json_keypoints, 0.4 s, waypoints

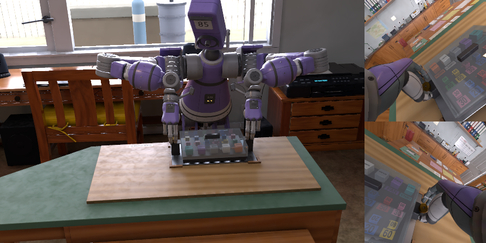R 456 -198 939, -1 -1 -100, 99 -15 -1, 30, tips 15 24 124, 23 69 125, 6 70 125, -10 40 66. L 456 102 940, -2 -1 -100, -99 12 1, 33, tips 15 -24 125, 25 -76 126, 6 -69 125, -10 -40 65. Base. Camera 1840 -243 1633, -91 5 -41, 7 100 -2
{"right": {"points": [456.6, -196.4, 1059.4, 430.7, -193.9, 939.5, 480.5, -201.4, 939.2], "thumb": [15.0, 24.0, 124.5], "index": [23.2, 69.1, 125.2], "middle": [6.2, 69.7, 125.2], "ring": [-9.8, 40.4, 65.7]}, "left": {"points": [457.7, 103.3, 1059.7, 429.3, 105.7, 940.1, 482.2, 99.1, 939.4], "thumb": [15.1, -24.4, 124.8], "index": [25.3, -76.1, 126.1], "middle": [6.2, -69.4, 125.4], "ring": [-10.4, -39.8, 65.5]}, "base": [0.0, 0.0, 0.000]}

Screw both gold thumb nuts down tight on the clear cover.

{"right": {"points": [456.4, -197.5, 1059.4, 432.2, -205.5, 939.5, 480.2, -189.4, 939.4], "thumb": [14.9, 23.9, 124.4], "index": [23.3, 69.0, 125.2], "middle": [6.2, 69.3, 126.0], "ring": [-9.8, 40.4, 65.8]}, "left": {"points": [456.7, 103.0, 1060.5, 437.0, 85.7, 940.7, 474.7, 119.3, 940.3], "thumb": [14.9, -24.6, 124.8], "index": [23.3, -69.9, 125.2], "ring": [-10.4, -40.0, 64.9]}, "base": [0.0, 0.1, 0.000]}
